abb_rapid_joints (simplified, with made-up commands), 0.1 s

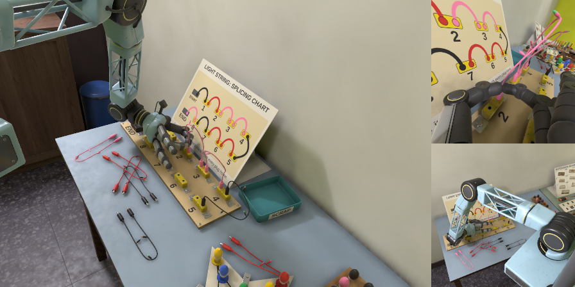R joints -4 87 17 83 -92 94 -111, 706 -81 71, 11 -97 -22, -98 -14 16, 0, tips 0 -13 159, 30 117 164, 0 7 162, -30 117 163. Torso joints 708. Base. Camera -15 -559 751, 70 36 -61, 52 -85 9
MoveAbsJ [-3.7,86.6,17.3,82.6,-92.3,94.3,-110.9], v10, fine, tool0;
g_MoveTo 0.0;
Set_thumb [0.0,-13.1,159.4];
Set_index [30.3,116.8,163.6];
Set_middle [0.0,6.7,161.8];
Set_ring [-30.3,116.8,163.2];
Set_torso [707.5];
Set_base [0.0,0.0,0.0];

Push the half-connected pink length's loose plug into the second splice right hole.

MoveAbsJ [-3.7,86.6,17.3,82.6,-92.2,94.3,-110.9], v10, fine, tool0;
g_MoveTo 0.4;
Set_thumb [0.0,-7.8,156.1];
Set_index [30.3,116.7,163.7];
Set_middle [0.0,-1.0,157.5];
Set_ring [-30.3,116.9,163.1];
